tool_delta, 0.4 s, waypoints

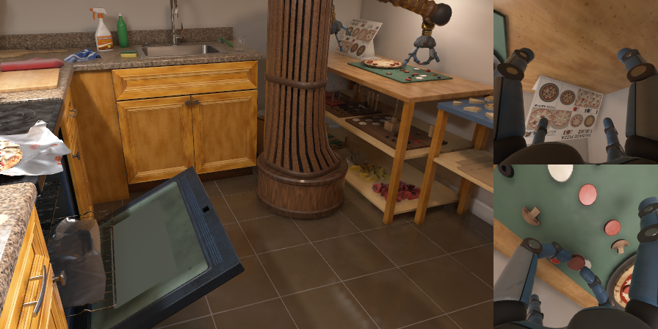R 1139 493 2572, 0 100 0, -37 0 93, 29, tips 0 -24 163, 137 0 165, 0 25 163, -141 0 162. L 668 406 3017, 36 81 47, -91 41 -2, 195, tips 0 110 179, 110 0 179, 0 -110 179, -110 0 179. Base. Camera 1353, 0 43 90, 100 0 0

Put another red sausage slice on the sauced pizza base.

R499661475500500500498t500501499i500500500m500499499r499500500 L500501501500500500500 B500500500
